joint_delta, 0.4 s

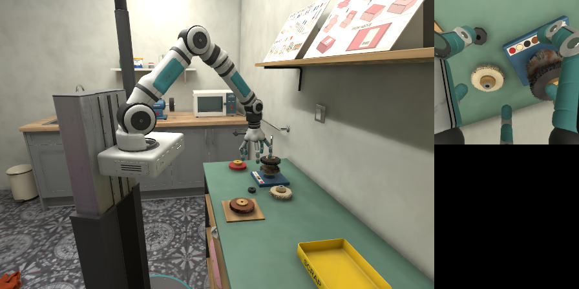R joints -42 36 101 -2 38 15, 482 379 996, 8 4 -100, 88 48 9, 120, tips 0 -68 147, 65 -21 147, 40 55 147, -40 55 147, -65 -21 147. Torso joints 784. Base. Camera 493 -767 1413, -17 94 -30, 98 18 0

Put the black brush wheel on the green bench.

R464564405496524539500t500500500i500500500m500501500r500500500l499500500 B500500500
